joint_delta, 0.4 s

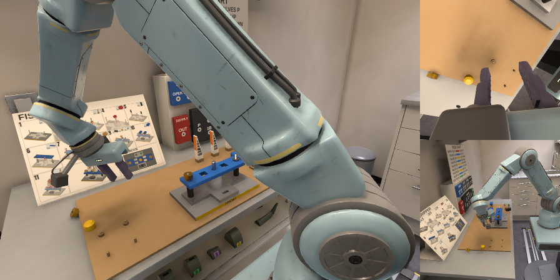R joints -40 35 -16 102 -28 63 66, 510 178 136, 0 -34 -94, -77 -60 22, 40. Torso joints 515. Base. Camera -29 252 410, 76 -53 -37, -59 -80 -6

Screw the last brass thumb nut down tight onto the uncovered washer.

R513590582362348654079500 B500500500
